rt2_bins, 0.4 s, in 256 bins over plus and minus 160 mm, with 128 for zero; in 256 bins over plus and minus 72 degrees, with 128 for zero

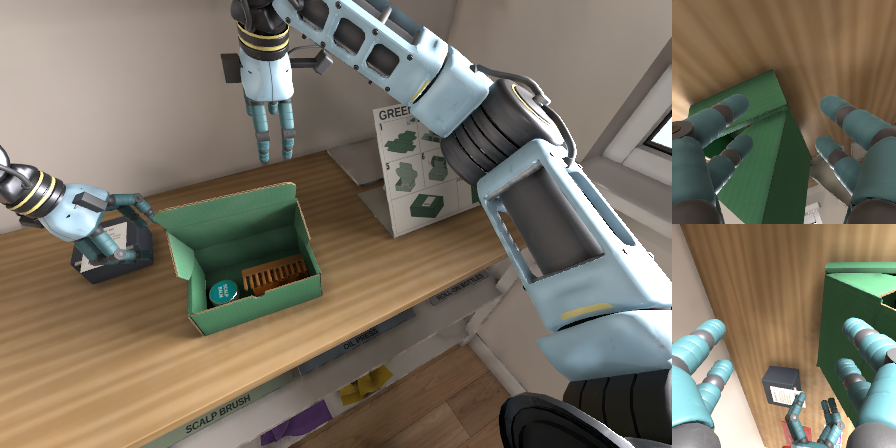R 578 -84 299, 32 6 -95, -95 3 -32, 87, tips 18 -52 131, 19 52 131, -19 52 131, -19 -52 131. L 565 171 148, 13 -43 -89, 91 -29 28, 52, tips 19 35 131, 19 -34 131, -19 -34 131, -19 35 131. Base. Camera 131 -29 515, 66 -26 -71, -36 -93 0

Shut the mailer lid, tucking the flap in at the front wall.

0 125 176 125 125 128 129 56 128 128 128 128 128 128 128 128 128 128 128 128 154 87 111 142 107 72 134 128 128 128 128 128 128 128 128 128 128 128 128 128 128 128
